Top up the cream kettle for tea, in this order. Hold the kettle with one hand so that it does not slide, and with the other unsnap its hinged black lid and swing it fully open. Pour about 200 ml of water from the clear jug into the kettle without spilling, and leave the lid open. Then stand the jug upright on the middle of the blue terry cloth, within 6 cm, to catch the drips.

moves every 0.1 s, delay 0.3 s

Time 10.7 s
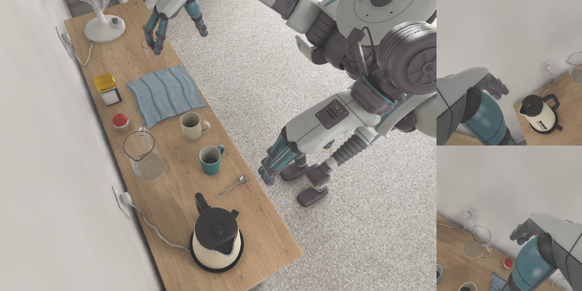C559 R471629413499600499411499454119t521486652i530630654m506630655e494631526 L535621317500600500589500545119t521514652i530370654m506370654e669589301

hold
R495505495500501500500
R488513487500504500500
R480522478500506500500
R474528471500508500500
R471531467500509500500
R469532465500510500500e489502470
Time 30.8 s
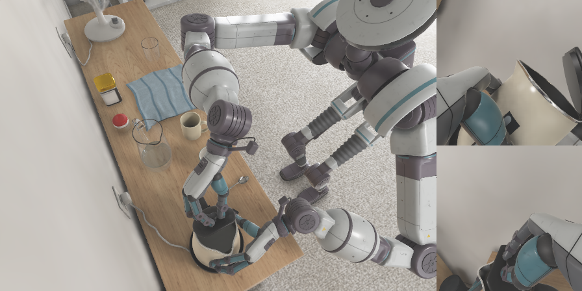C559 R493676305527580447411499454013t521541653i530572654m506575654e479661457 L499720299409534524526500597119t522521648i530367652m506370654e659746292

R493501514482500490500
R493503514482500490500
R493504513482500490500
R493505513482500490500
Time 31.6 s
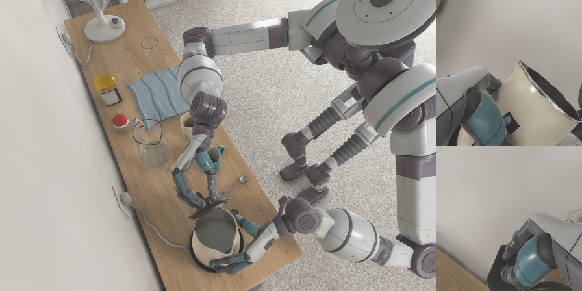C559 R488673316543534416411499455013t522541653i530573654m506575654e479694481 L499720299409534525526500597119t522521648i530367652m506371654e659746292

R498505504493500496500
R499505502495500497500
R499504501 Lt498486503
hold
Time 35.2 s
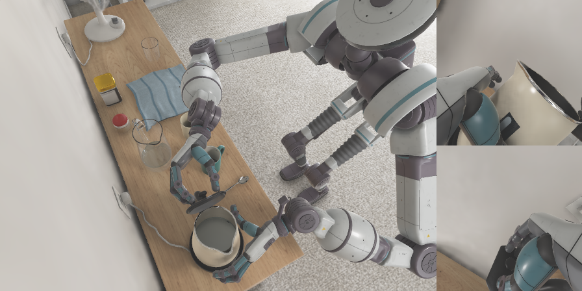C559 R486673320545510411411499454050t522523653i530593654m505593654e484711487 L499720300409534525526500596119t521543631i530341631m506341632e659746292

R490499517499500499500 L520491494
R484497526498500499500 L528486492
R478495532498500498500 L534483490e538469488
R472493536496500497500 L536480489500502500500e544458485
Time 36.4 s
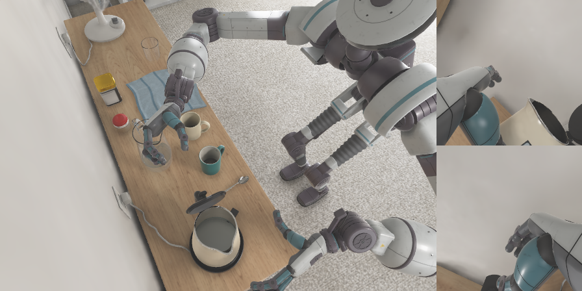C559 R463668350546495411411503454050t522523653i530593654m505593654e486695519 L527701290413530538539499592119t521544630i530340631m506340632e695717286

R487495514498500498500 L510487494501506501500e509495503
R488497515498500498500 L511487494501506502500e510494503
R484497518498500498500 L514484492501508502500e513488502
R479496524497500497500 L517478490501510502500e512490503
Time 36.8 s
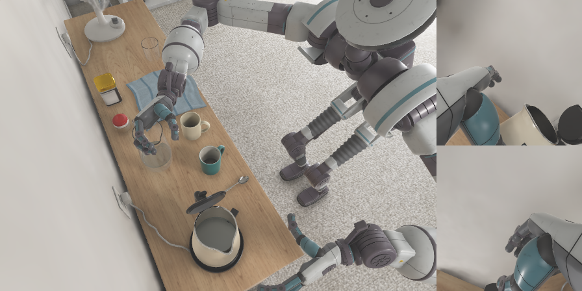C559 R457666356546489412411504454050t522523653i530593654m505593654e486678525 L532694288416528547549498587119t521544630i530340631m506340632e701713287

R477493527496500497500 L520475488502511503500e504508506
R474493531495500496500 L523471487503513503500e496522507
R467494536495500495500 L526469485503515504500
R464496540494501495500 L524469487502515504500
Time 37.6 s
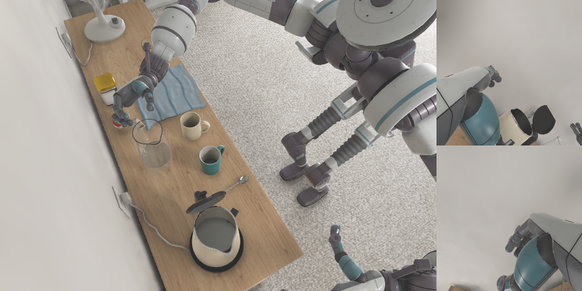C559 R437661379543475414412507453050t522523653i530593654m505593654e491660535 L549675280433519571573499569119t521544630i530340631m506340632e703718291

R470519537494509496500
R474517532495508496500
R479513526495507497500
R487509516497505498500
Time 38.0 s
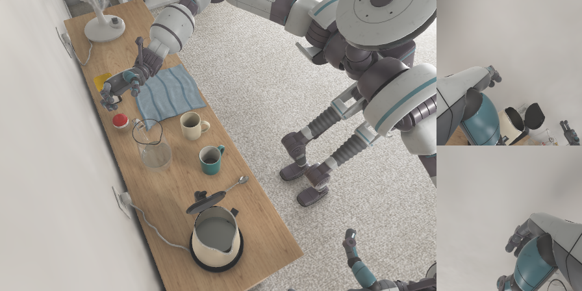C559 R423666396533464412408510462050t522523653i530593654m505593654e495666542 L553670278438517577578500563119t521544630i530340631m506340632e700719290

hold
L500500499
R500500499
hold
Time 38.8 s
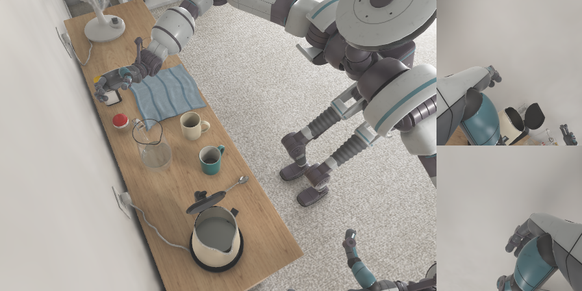C559 R413672407522458412405512471050t522523653i530593654m505593654e497671546 L552670278438517577578500563119t521544630i530340631m506340632e700719290

Rt563566466i506569476m500565494
Rt536579448i506564467m501579472
Rt496571449m501551476
Rt483543468m501524484
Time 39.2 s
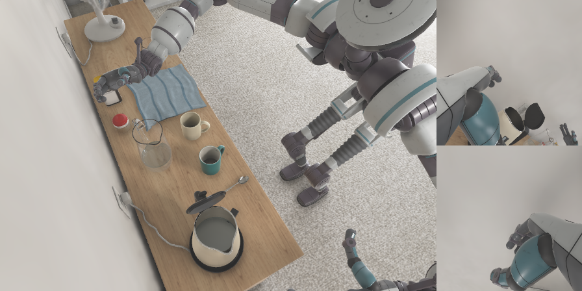C559 R413672407522458412405512471053t550536653i531611655m505606658e497671546 L552670278438517577578500563119t521544630i530340631m506340632e700719290

Rt491515488i501502498
Rt496503498i499484511m501500499
Rt502497502i497456518m501475507
Rt502496504i496437508m501447505
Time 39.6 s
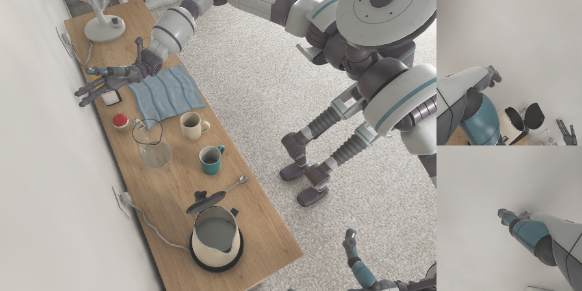C559 R414671407522458412405512470031t581623594i537674623m506673641e497671546 L553670278438517577578500563119t521544630i530340631m506340632e700719290

Rt503495505i497445496m500438496
Rt505495504i499470492m500460492
Ri500490496 L500500500
Ri500496498m500495496
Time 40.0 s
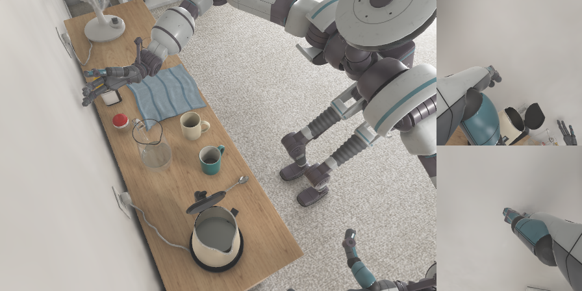C559 R413672407522458412405512471000t579623595i534632640m507648648e497671546 L552670278438517577578500563119t521544630i530340631m506340632e700719290

Ri500498498
R500504500i500489494m500487493
R502515499i500492494m500492494
R502527498i500493495m500492495e496507494
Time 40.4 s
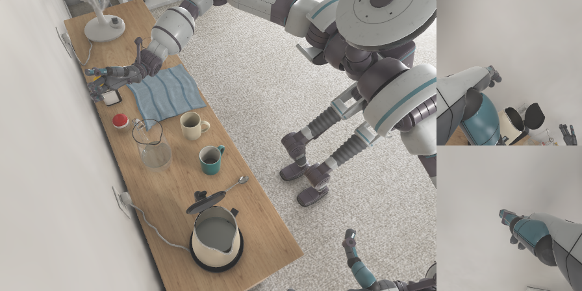C559 R413672407522458412405512471000t583618599i533602631m507608639e497671546 L552670278438517577578500563119t521544630i530340631m506340632e700719290

R502537497t499500500i500494497m500493497
R503542496i500493496m500492496
R505545495i499493496m500492496
R507541493t497501499i499494496m500493496
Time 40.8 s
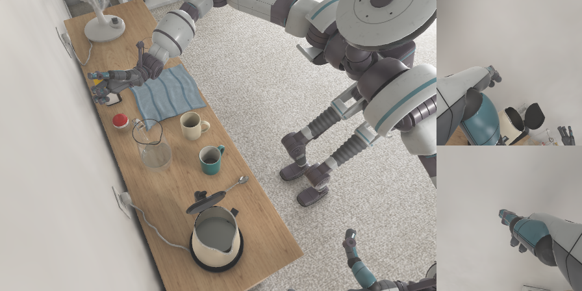C559 R414678406522458412405512471000t584618599i533593625m507597632e497673545 L553670278438517577578500563119t521544630i530340631m506340632e700719290

R509535488t501499500i500498500m500498500e494513488
R511528484
R514521480i500501502
R515516478
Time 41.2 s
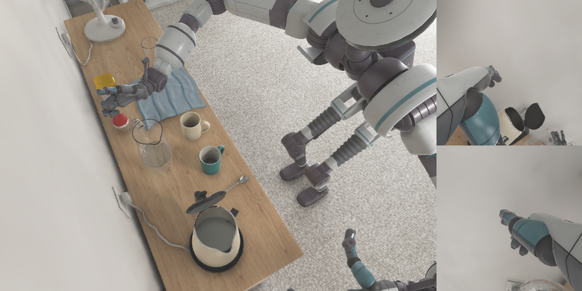C559 R415695404522458412405512471000t582619598i532585620m507588627e495680542 L552670278438517577578500563119t521544630i530340631m506340632e700719290

R514511478
R513508480
R511505483e496503492
R509504486
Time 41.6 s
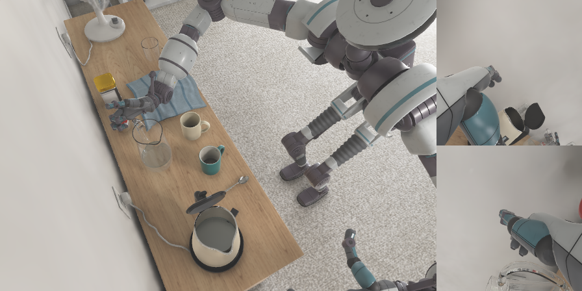C559 R421705397522458412405512471000t583618598i532584621m507587628e492685537 L552670278438517577578500563119t521544630i530340631m506340632e700719290

R508502488
R506501491
hold
hold
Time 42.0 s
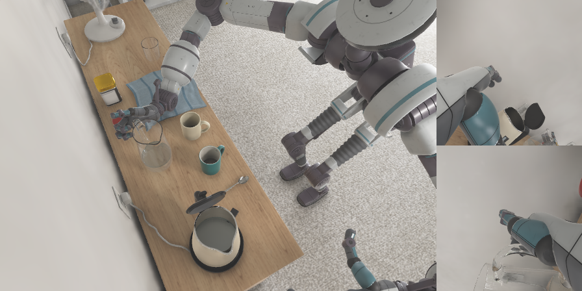C559 R425708389522458412405512471000t583618598i532584621m507587628e491687533 L552670278438517577578500563119t521544630i530340631m506340632e700719290

hold
Ri500493494m500492493
Ri500489488m500488487
Ri500490488m500488487
Ri500491488m500490487
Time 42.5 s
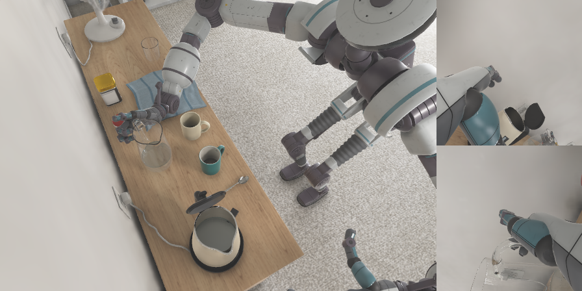C559 R427708387522458412405512471000t583618598i532584621m507587628e490688532 L552670278438517577578500563119t521544630i530340631m506340632e700719290

Ri500492488m500491486
Ri500492487m501491486
Ri500493487m500492485
Ri500500499m500492485
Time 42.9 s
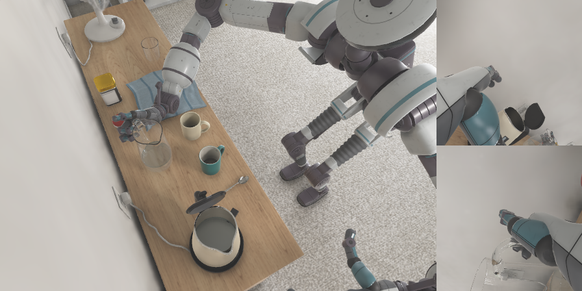C559 R427708387522458412405512471000t583618598i532573608m506574614e490688532 L552670278438517577578500563119t521544630i530340631m506340632e700719290

Ri500501500m500501500
Rt499501500i500500499m500500499
Rt496502499i500499498m500500499
Rt494503499m500500498
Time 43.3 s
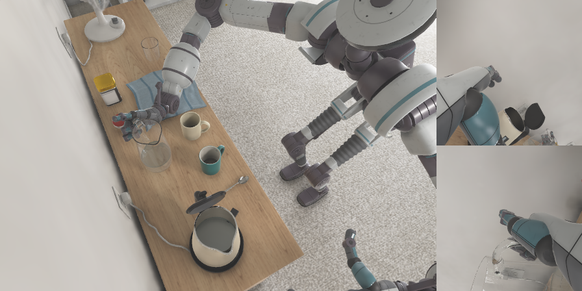C559 R427708387522458412405512471000t583618598i532564594m507563595e490688532 L552670278438517577578500563119t521544630i530340631m506340632e700719290

Ri500499498m500500498
Rt494503499m500500498
Rt494502499i500499497m500499497
Rt495502499m500500498
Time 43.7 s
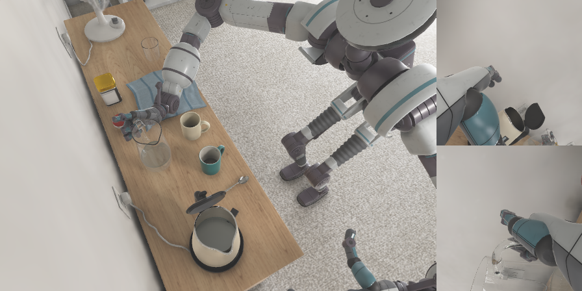C559 R427708387522458412405512471000t580619598i532565595m507563593e490688532 L552670278438517577578500563119t521544630i530340631m506340632e700719290

Rt497501499i500499497m500500497
R500500501t498501499i500499496m500500497
R500499501m500500497
R499498501i500499496m500500496
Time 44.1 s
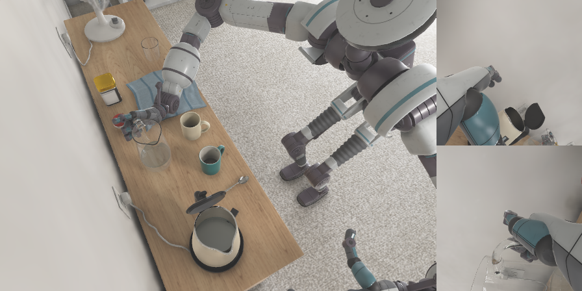C559 R427708387522458412405512471000t573622597i532564593m507563591e490688532 L552670278438517577578500563119t521544630i530340631m506340632e700719290

R499497501i500499496m500500496
R500496500i500499496m500500496
R500495500i500499496m500500496
R500494500i500500496m500500496
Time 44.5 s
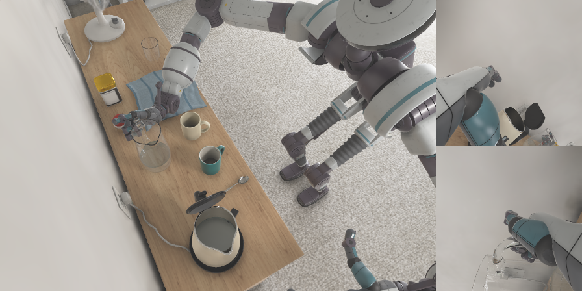C559 R427707387522458412405512471000t571623596i532563590m507563587e490688532 L552670278438517577578500563119t521544630i530340631m506340632e700719290

R500493500i501500496m500500496
R501491499i501500496m500500496
R502489498t503499501i501500496m500501496
R502486496t507497502i500500496m500501496
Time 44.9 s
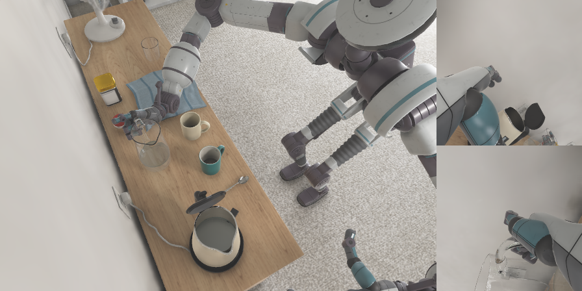C559 R427706386521457412405512471000t571623596i532561586m507563582e490688532 L552670278438517577578500563119t521544630i530340631m506340632e700719290

R502484494t509496502m500501496
R502480492t509496502m500501496
R501478491i501501495m500501496e498488499
R501474490i501501495m500501496
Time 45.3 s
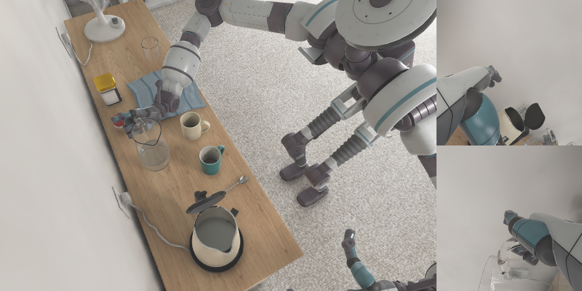C559 R427703386521457412405512471000t574622597i532560584m507561579e490687532 L552670278438517577578500563119t521544630i530340631m506340632e700719290

R500475490m500501496
R500482493i501501495m500501496
R500491497m500501496
Rm500501496
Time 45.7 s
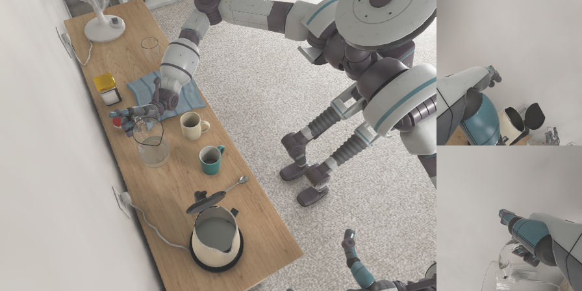C559 R428696382522458412405511471000t584618598i532558583m507560577e489684531 L552670278438517577578500563119t521544630i530340631m506340632e700719290

R501496500500500498500i501501495m500501496
Rm500501496
Rm500501496
Rm500501496
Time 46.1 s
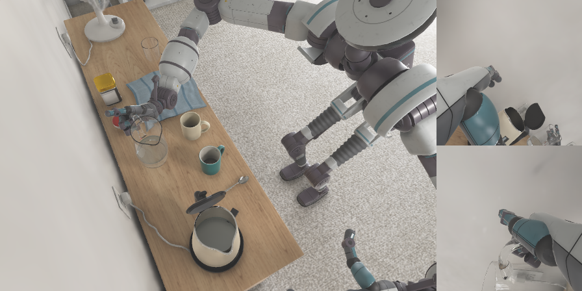C559 R427692380522458412405511471000t584618599i532558583m507558574e489683531 L552670278438517577578500563119t521544630i530340631m506340632e700719290

R501497500501500498500m500502496
R501496500m500502496
Ri501501495
hold
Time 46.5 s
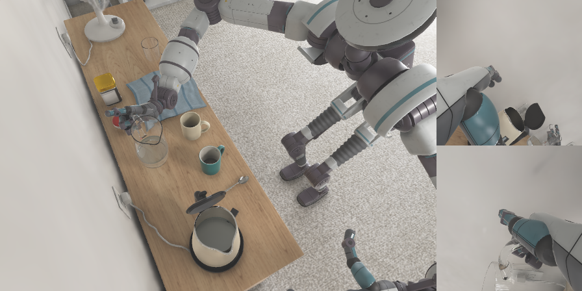C559 R427692380522457412405512471000t584618599i532557583m507557571e489683531 L552670278438517577578500563119t521544630i530340631m506340632e700719290

Rm500502496
R501497500
R502496500i501502495
R504487497502499500500
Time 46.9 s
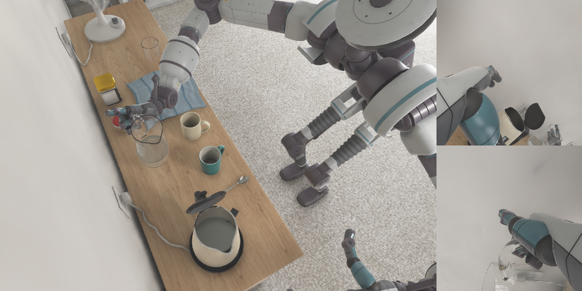C559 R427692380522458412405512471000t584618598i532557582m507557571e489683531 L552670278438517577578500563119t521544630i530340631m506340632e700719290

R506476494504497502500
R509465491506496504500
R511461489507496505500e500475503
R513456486509495506500e499470500
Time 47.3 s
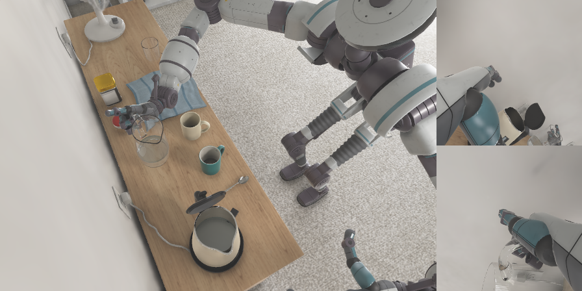C559 R428691380522459412405512470000t584618598i532557582m507556571e489682531 L552670278438517577578500563119t521544630i530340631m506340632e700719290

R514453483510495507500e499468499
R515453480510495507500e498468495
R517457477511496507500e497467490
R518459473511498508500e497471488 Le501498500
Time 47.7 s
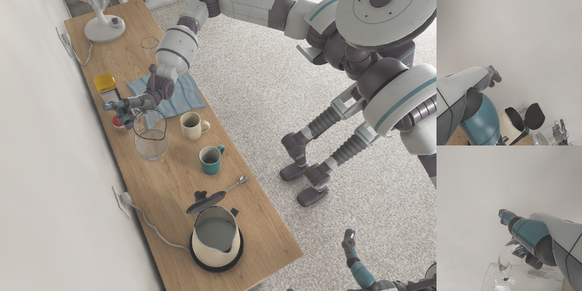C559 R432677376531469410406507465000t584618598i532557582m507556571e489674532 L552670278438517577578500563119t521544630i530340631m506340632e700719290

R519464470511500508500e495479485
R516476474509500506500
R511483483506500504500
R509491488505500503500i501501495e495523494 Le500500501
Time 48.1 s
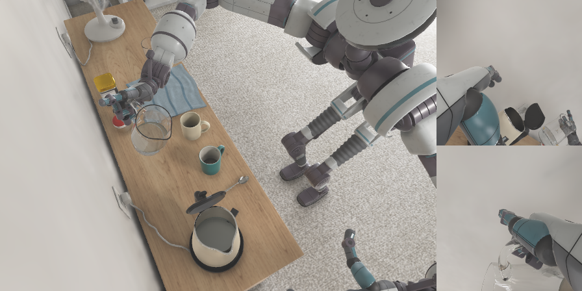C559 R439660366538484409408501461000t584618598i532557582m507556571e488662528 L552670278438517577578500563119t521544630i530340631m506340632e700719290

R508492491504501502500e495540493
R506492492504501502500e496538492
R505491492504501503500m500502496e497525492
R507489490503500503500e497512491
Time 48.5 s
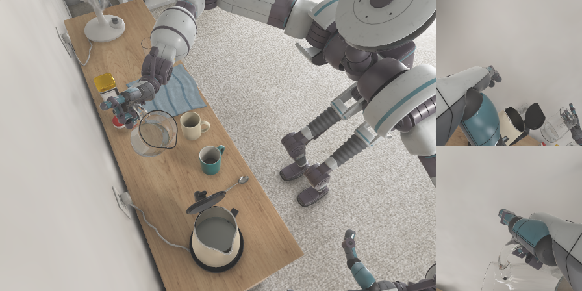C559 R444654357539495408408497461000t584618598i532557582m507556571e486663524 L552670278438517577578500563119t521544630i530340631m506340632e700719290

R510488486504501503500e495506486
R514482476507502505500
R520477466510502508500
R522475462511502509500
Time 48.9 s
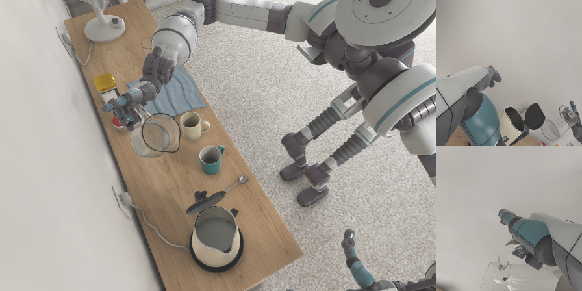C559 R446652353538500408408496462000t584618598i532557582m507556570e484676520 L552670278438517577578500563119t521544630i530340631m506340632e700719290

R523477464511502509500 L502500500
R522480468511503509500
R520484472511503509500
R518488477511503508500
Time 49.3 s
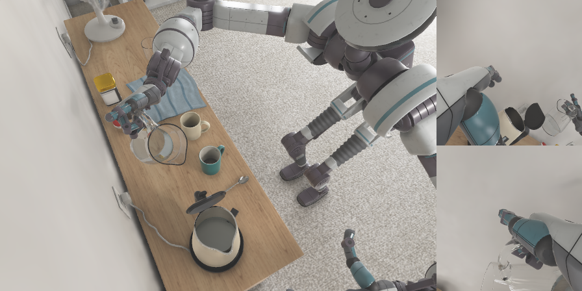C559 R452645341536512407408490463000t584618598i532556582m507556570e480676508 L552670278438517577578500563119t521544630i530340631m506340632e700719289

R518492481511503508500e498476480
R518496485510503507500e499477483
R517497488510503507500e500477486
R516500490510503507500e500480486
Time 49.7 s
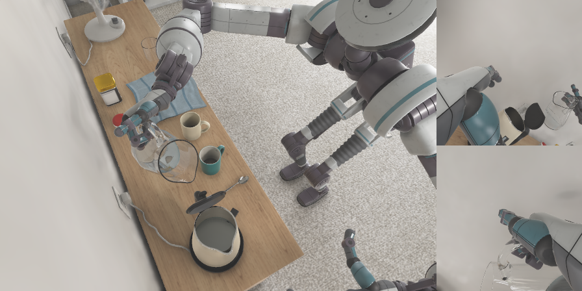C559 R460640329530527409408484465000t584618598i532556582m507556570e478669496 L552670278438517577578500563119t521544630i530340631m506340632e700719289

R515499491510503507500e500481486
R514501491510502506500i501501495e501480487
R512498492509502505500e501481489
R511497495508502505500e501482491
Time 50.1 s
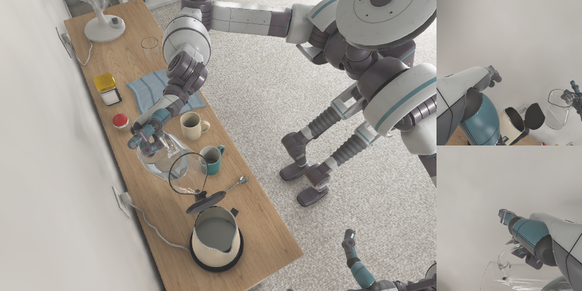C559 R466640323523539411408479467000t584618598i532556581m507556571e477663489 L552670278438517577578500563119t521544630i530340631m506340632e700719290

R509503496509502505500e501485491
Re502484494
hold
R501499503504500501500
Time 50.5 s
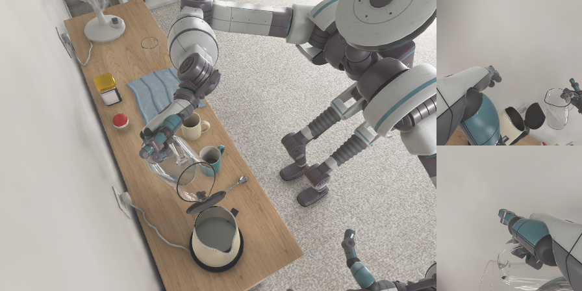C559 R471643319518548414408476468000t585618598i532556581m507556571e477660484 L552671278438517577578500563119t521544630i530340631m506340632e700720289

hold
R500497500504500502500
R501496501
R502496502504500501500
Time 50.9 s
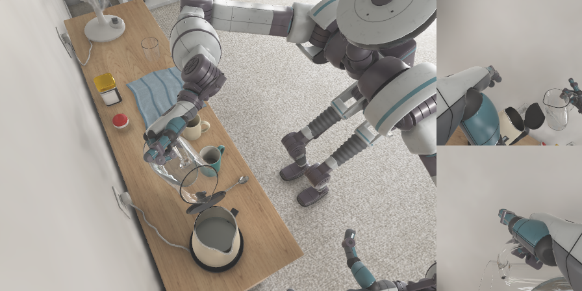C559 R472643319516550415409474468000t585618598i532556581m507556571e478658483 L552670278438517577578500563119t521544630i530340631m506340632e700719290

R502496502
R501496501504500501500
hold
R501497501
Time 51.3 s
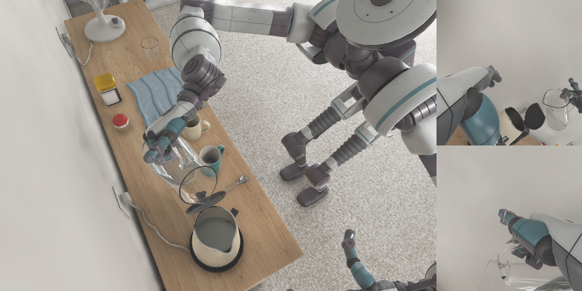C559 R472643318515551415409474468000t585618598i532556581m507556571e478657483 L552670278438517577578500563119t521544630i530340631m506340632e700719290

hold
hold
hold
hold
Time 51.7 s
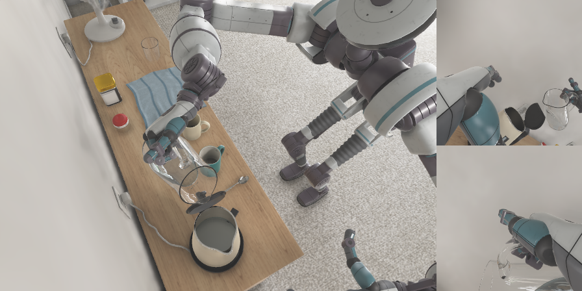C559 R472643318515552416409474468000t585618598i532556581m507556571e478657483 L552670278438517577578500563119t521544630i530340631m506340632e700719290

hold
hold
hold
hold
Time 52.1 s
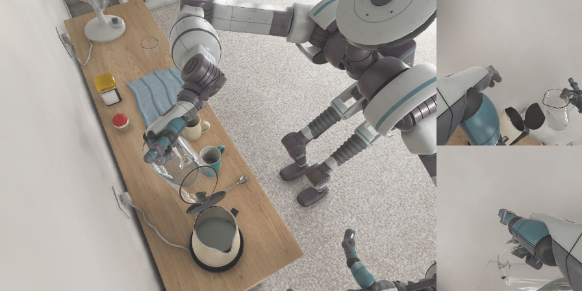C559 R472643318515552416409474468000t585618598i532556581m507556571e478657483 L552670278438517577578500563119t521544630i530340631m506340632e700719290

hold
hold
hold
hold
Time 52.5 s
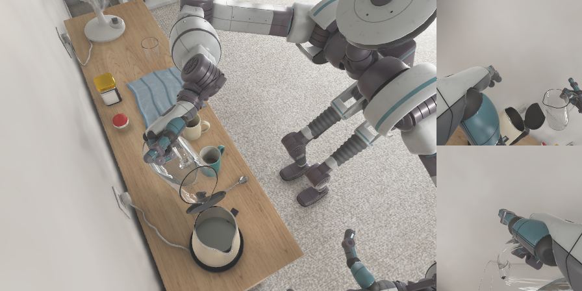C559 R472643318515552416409474468000t585618598i532556581m507556571e478657483 L552670278438517577578500563119t521544630i530340631m506340632e700719290

hold
hold
hold
hold
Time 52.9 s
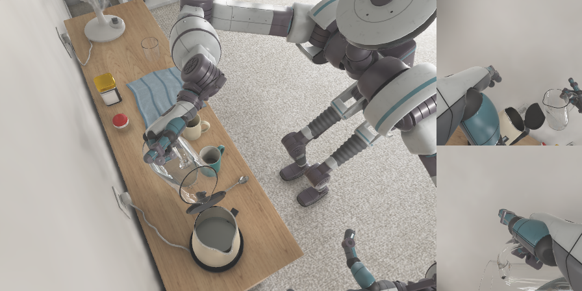C559 R472643318515552416409474468000t585618598i532556581m507556571e478657483 L552670278438517577578500563119t521544630i530340631m506340632e700719290

hold
hold
hold
hold
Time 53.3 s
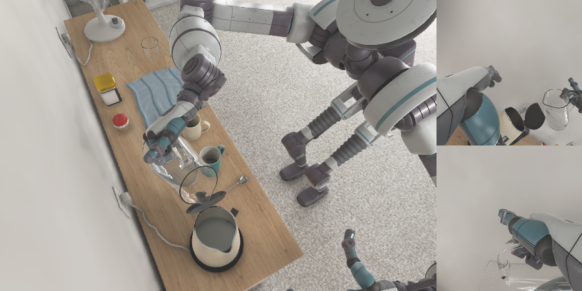C559 R472643318515552416409474468000t585618598i532556581m507556571e478657483 L552670278438517577578500563119t521544630i530340631m506340632e700719290

hold
hold
R501496501505500502500
R502496501506500503500
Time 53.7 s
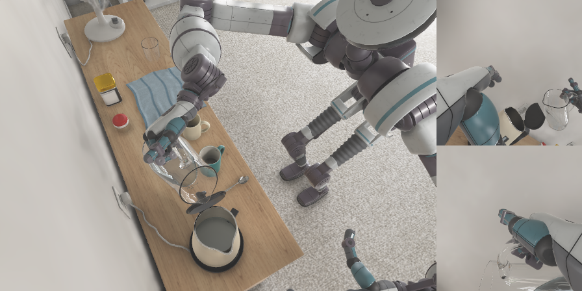C559 R472643318515552416409474468000t585618598i532556581m507556571e478657483 L552670278438517577578500563119t521544630i530340631m506340632e700719290

R503495501506500503500e501490498
R503496500507500504500e501490497
R502496500507500504500e501485499
R502494500508501505500e503480498
